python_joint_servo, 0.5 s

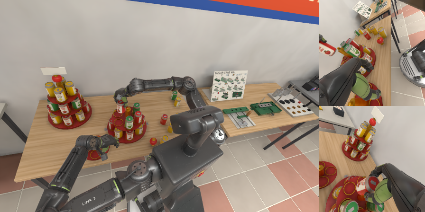R joints 113 2 -90 83 80 -76 64, 487 131 291, 0 0 -100, 94 35 0, 44, tips 15 17 124, 23 76 125, 7 76 125, -10 42 58, -22 41 52. L joints 78 94 -79 133 111 -58 -38, 299 269 137, -1 0 -100, -34 94 0, 64, tips 15 -7 124, 24 -86 125, 6 -86 126, -10 -40 66, -21 -39 60. Torso joints 360. Base. Camera -124 352 972, 53 -46 -71, -50 -85 17
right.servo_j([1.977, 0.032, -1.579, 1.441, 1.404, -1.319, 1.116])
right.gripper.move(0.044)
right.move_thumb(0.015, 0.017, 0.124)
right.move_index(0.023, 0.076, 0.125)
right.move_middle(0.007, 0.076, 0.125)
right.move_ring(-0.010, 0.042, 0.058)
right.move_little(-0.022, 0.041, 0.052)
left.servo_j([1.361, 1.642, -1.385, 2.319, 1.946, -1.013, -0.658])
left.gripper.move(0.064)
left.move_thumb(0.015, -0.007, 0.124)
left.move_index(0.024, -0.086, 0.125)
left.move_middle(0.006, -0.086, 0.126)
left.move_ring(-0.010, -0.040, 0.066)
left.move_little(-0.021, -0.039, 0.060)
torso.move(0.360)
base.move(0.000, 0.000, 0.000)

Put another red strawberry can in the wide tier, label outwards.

right.servo_j([1.796, -0.083, -1.618, 1.447, 1.171, -1.403, 1.409])
right.gripper.move(0.030)
right.move_thumb(0.015, 0.023, 0.123)
right.move_index(0.024, 0.073, 0.124)
right.move_middle(0.007, 0.073, 0.124)
right.move_ring(-0.011, 0.042, 0.057)
right.move_little(-0.021, 0.041, 0.052)
left.servo_j([1.359, 1.642, -1.388, 2.321, 1.942, -1.008, -0.658])
left.move_index(0.023, -0.086, 0.125)
left.move_middle(0.006, -0.087, 0.126)
left.move_ring(-0.010, -0.040, 0.065)
left.move_little(-0.021, -0.039, 0.059)
torso.move(0.361)
